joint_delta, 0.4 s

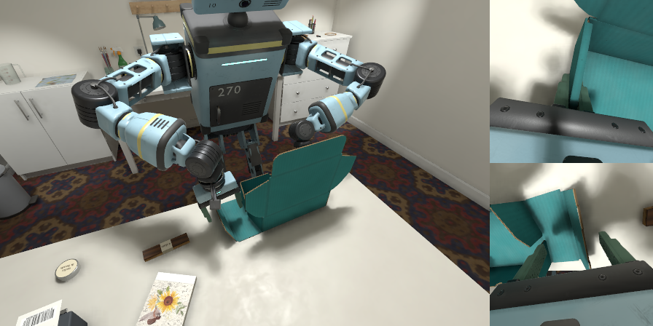R joints 112 44 -108 96 -86 64 -132, 509 -212 862, -1 16 -99, 4 -99 -16, 90. L joints 103 29 -111 111 -141 74 -79, 502 115 824, 52 4 -85, 6 -100 -1, 9. Torso joints 442. Base. Camera 954 -304 1391, -74 27 -62, 36 93 -2

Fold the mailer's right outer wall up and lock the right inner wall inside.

R501498501497502502498453 L484495487496461498519497 T499 B500500500
